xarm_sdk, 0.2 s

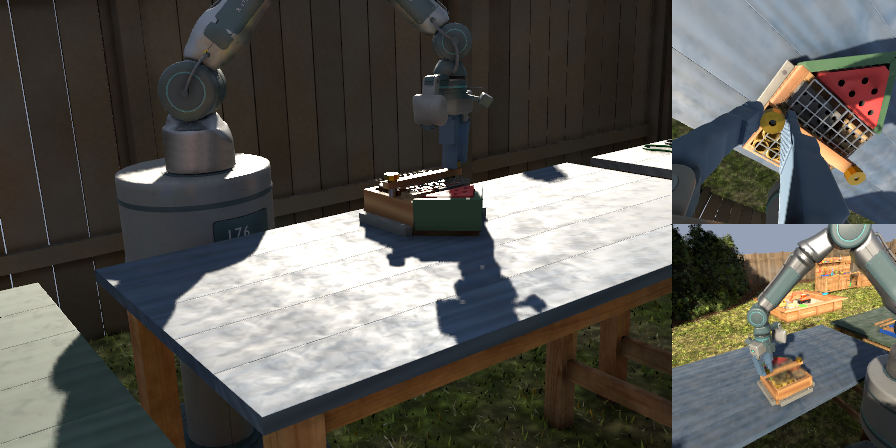R 455 342 873, 2 -6 -100, 17 -98 6, 27. Base. Camera 1367 -916 1191, -68 68 -28, 71 70 -5
arm.set_servo_cartesian([454.8, 341.9, 873.2, 176.3, -0.6, 9.8])
arm.set_gripper_position(254)
base.move(0.0, 0.0, 0.0)

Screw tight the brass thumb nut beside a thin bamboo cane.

arm.set_servo_cartesian([447.3, 342.9, 873.8, 176.8, -0.4, -19.3])
arm.set_gripper_position(0)
base.move(0.1, -0.1, 0.0)
